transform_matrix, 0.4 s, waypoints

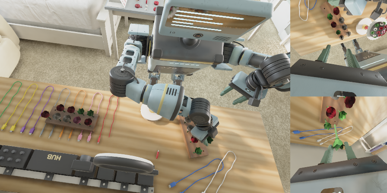R 551 100 234, 24 49 -84, -71 68 20, 37. L 407 157 362, -11 -11 -99, -54 -83 16, 51. Base. Camera 743 -220 880, -51 4 -86, -4 100 7
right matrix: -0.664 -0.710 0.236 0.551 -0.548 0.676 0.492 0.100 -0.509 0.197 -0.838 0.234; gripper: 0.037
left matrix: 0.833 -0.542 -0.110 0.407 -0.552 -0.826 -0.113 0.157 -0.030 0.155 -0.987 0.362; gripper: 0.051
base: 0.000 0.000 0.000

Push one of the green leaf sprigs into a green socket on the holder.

right matrix: -0.965 -0.259 0.042 0.528 -0.221 0.888 0.403 -0.006 -0.142 0.379 -0.914 0.260; gripper: 0.031
left matrix: 0.379 -0.897 -0.227 0.423 -0.917 -0.331 -0.224 0.130 0.126 0.293 -0.948 0.299
